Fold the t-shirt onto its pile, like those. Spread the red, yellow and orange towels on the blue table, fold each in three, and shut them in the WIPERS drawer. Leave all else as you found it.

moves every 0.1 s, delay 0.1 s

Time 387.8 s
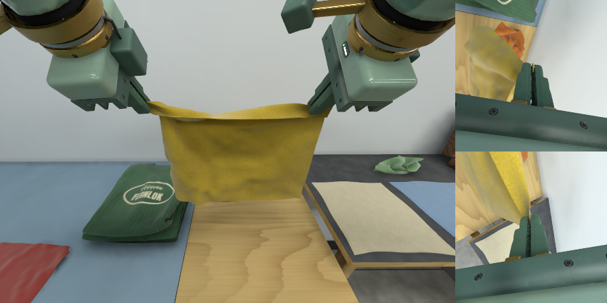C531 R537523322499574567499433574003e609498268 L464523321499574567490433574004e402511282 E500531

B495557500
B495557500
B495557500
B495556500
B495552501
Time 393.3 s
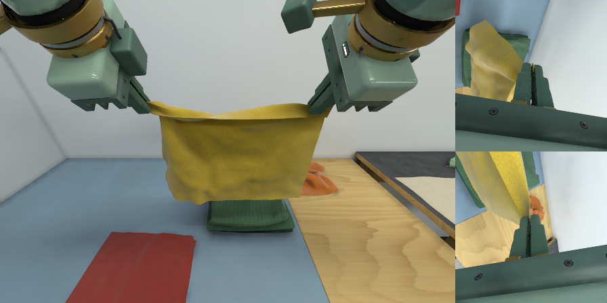C531 R537523322499574567499433574003e607498268 L464523321499574567490433574004e400511281 E500531

B500504500
B500504500
B499504500
B499505500
B500505500
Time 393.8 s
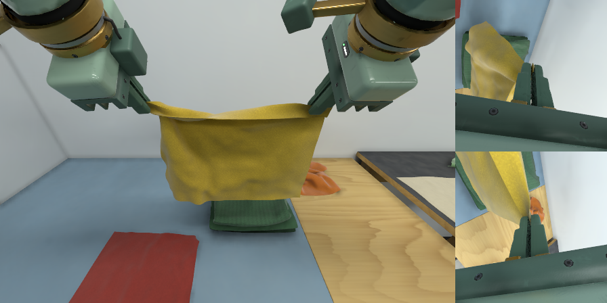C531 R537523322499574567499433574003e607498268 L464523321499574567490433574004e400511281 E500531

B500505500
B500505500
B499505500
B499505500
B500505500
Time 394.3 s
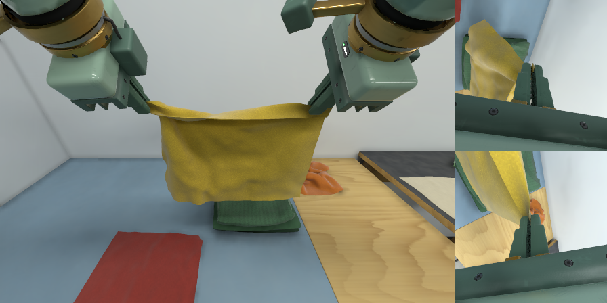C531 R537523322499574567499433574003e607498268 L464523321499574567490433574004e400511281 E500531

B500506500
B499506500
B499505500
B500505500
B500506500
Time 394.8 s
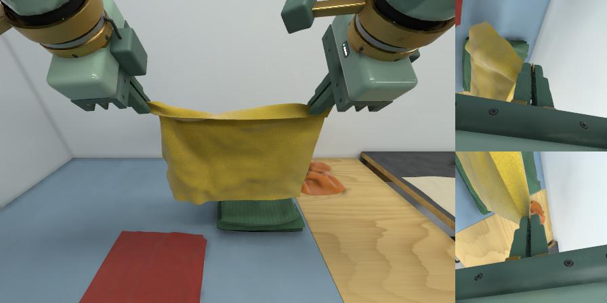C531 R537523322499574567499433574003e607498268 L464523321499574567490433574004e400511281 E500531

B499506500
B499505500
B500505500
B500505500
B500505500
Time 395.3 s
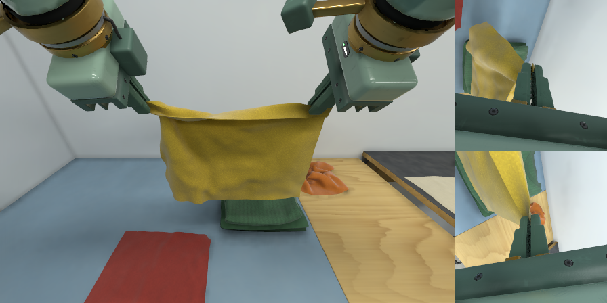C531 R537523322499574567499433574003e606498268 L464523321499574567490433574004e399511281 E500531

B500504500
B499504500
B499504500
B500504500
B500504500
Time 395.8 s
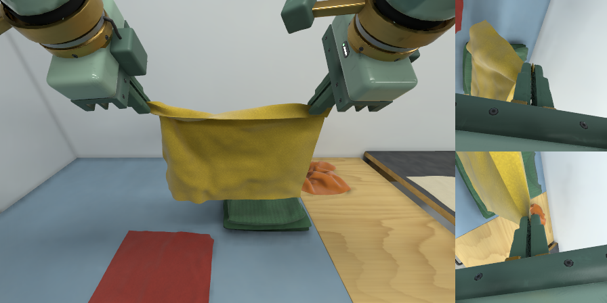C531 R537523322499574567499433574003e606498268 L464523321499574567490433574004e400511281 E500531

B500503500
B500503500
B499503500
B499502500
B500502500
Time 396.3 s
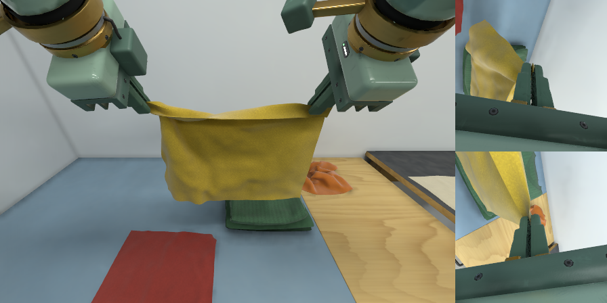C531 R537523322499574567499433574003e607498268 L464523321499574567490433574004e400511281 E500531

hold
B500501500
B500501500
hold
B500501500
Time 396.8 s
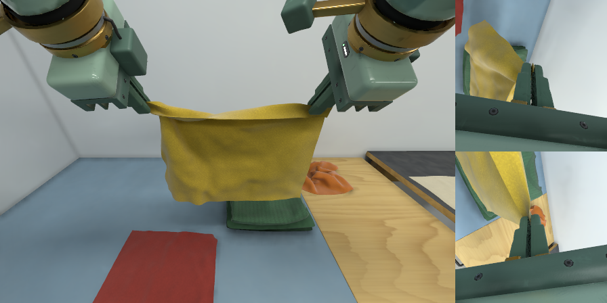C531 R537523322499574567499433574003e606498268 L464523321499574567490433574004e399511281 E500531

B499506500
B499516500
B498526500
B497535500
B496543500
